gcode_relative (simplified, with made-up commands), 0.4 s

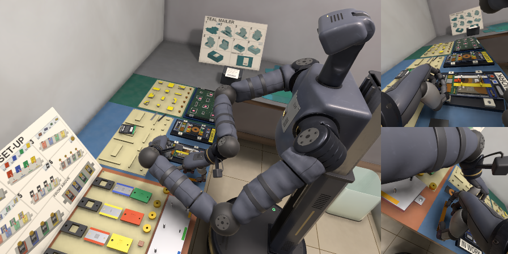R 407 191 14, 1 0 -100, 100 4 1, 29, tips 15 18 107, 16 78 108, 6 45 63, -10 43 56, -22 42 51. L 524 78 11, -29 -42 -86, -44 86 -26, 0, tips 19 -41 105, 20 -53 108, 7 -44 68, -10 -41 60, -22 -40 55. Base. Camera 330 800 790, 13 -75 -65, -96 -25 10

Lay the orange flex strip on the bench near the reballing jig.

T1 G91 G1 X-0.9 Y0.5 Z-15.8 A0.0 B0.0 C0.0 S13.1
T1 M100 (thumb) -0.1 -1.0 -0.1
T1 M100 (middle) 0.0 -1.0 2.1
T1 M100 (ring) 0.1 -1.5 2.1
T1 M100 (little) 0.6 -1.1 0.9
